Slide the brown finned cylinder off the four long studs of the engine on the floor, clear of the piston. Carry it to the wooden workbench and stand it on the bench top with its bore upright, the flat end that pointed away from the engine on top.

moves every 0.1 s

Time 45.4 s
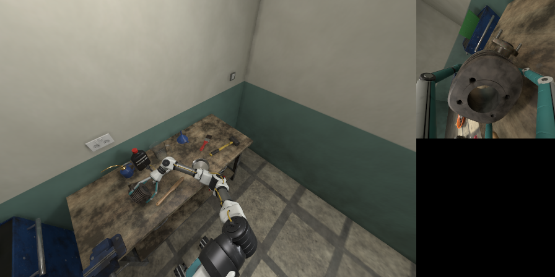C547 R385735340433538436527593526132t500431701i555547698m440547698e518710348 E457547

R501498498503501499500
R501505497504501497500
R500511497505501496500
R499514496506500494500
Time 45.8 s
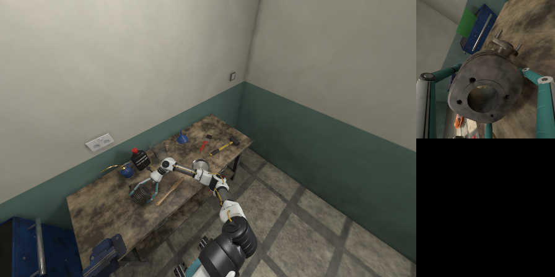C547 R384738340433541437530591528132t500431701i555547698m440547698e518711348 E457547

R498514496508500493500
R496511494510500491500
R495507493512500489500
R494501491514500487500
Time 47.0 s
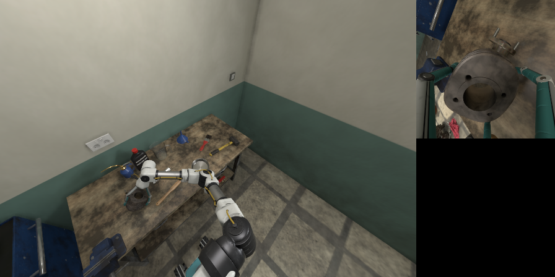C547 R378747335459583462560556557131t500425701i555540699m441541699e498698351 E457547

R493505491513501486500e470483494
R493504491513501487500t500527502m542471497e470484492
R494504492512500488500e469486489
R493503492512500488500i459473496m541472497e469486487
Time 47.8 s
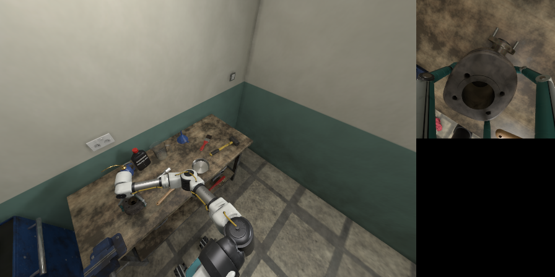C546 R375752333489599489572516568131t500423701i555539699m441539699e475686342 E457547

R495500494510500491500
R497498495507500493500
R498496496505500496500
R499495498t500529502i460474496m540472497
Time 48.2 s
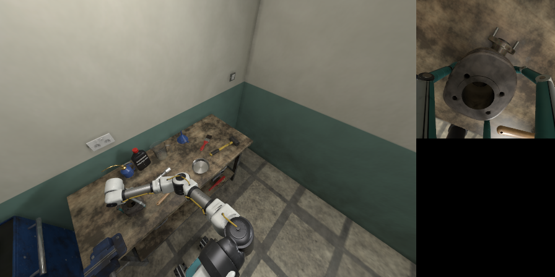C546 R375753332501600502573498569130t500423701i555538699m441539699e467683336 E457547

hold
hold
hold
R500497499497501501500t500515502i480487500m521486501
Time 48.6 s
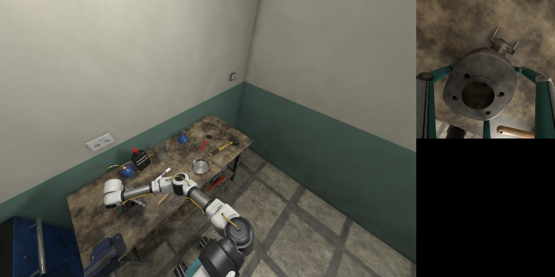C546 R375753332501600504572497569130t500422701i555538699m440538699e466683335 E457547

Rt500501500i501500500m501500500
Rt500499500i501500500m499500500
Rt500498500i501500500m499500500
R500499499499500500500t500498500i501500500m499500500
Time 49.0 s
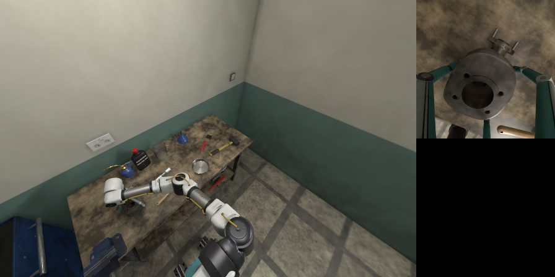C546 R374753332500600502573499568136t500419700i557540699m438540699e466683336 E457547

Rt500498500i502501500m499501500
Rt500491500i513504500m489505500
Rt500484499i520507500m483507500
Rt500488499i517505500m487504500
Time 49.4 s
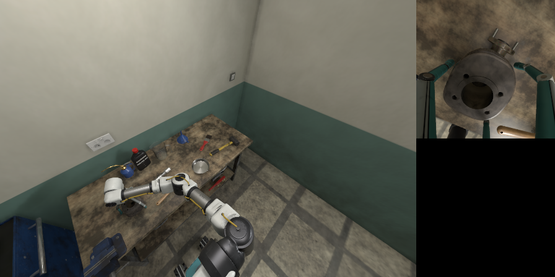C546 R374753332500600501573499568167t500406700i573545700m423546699e466683335 E457547

R501499498t500497500
R501496498t500501500i504500500m499500500
R500490498t500502500
R500480498t500500499i503501500m497501501
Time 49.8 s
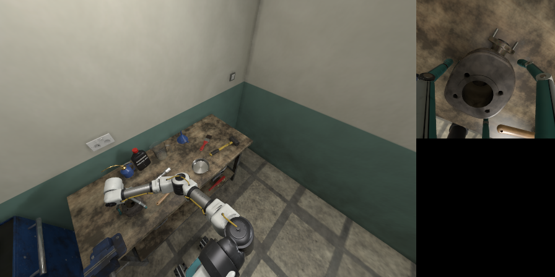C546 R374752332500600501573499569173t500406699i580546699m421547699e466683336 E457547

R499467498t500501500
R500456498t500498500i503501500m497501500e497477505
R501448499i502501500
R508445503498500502500
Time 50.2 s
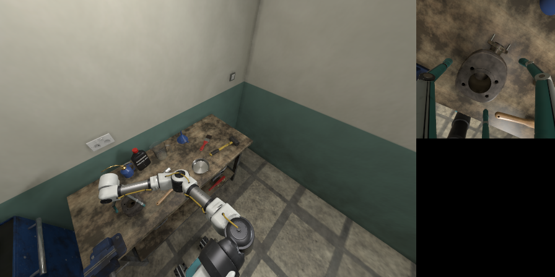C546 R374738332500600501573499568175t500404699i583548699m417548699e465677337 E457547

R519446509494500505500
R531450515491500507500
R539453519489500509500
R538460518490500509500e547498535
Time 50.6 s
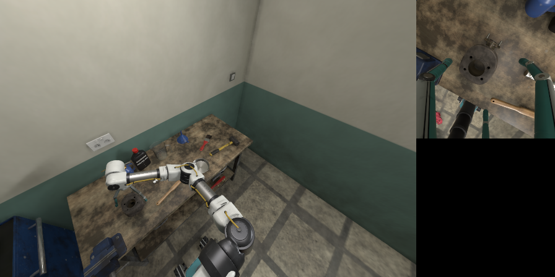C546 R383722336492599492572511568175t500404699i583548699m417548699e475673347 E457547

R530469514492500507500
R519480508495500504500
R509489503497500502500
hold
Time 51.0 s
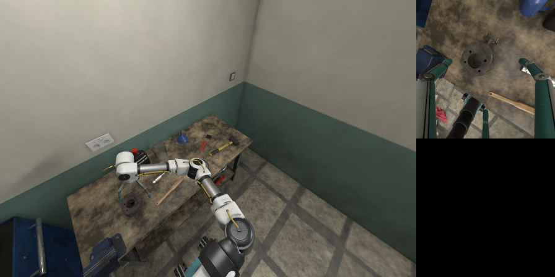C547 R388716339486598487572519567175t500404699i583548699m417548699e485673354 E457547

hold
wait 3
R500500498
hold
hold
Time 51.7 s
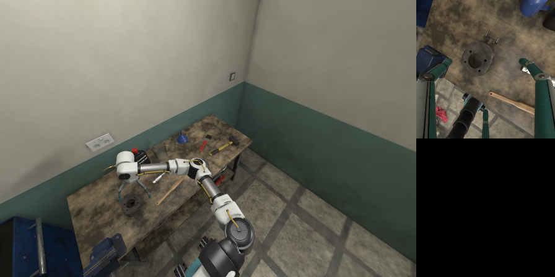C546 R388716339486598486572520567175t500404699i583548699m417548699e485673354 E457547

hold
hold
hold
hold
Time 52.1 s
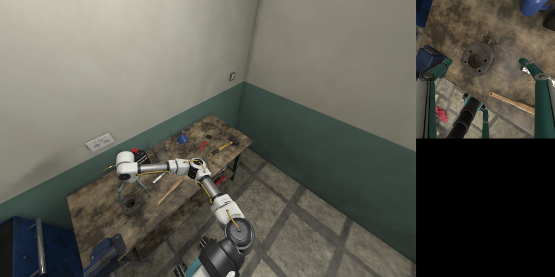C546 R388716339486598486572520567175t500404699i583548699m417548699e485673354 E457547

hold
hold
hold
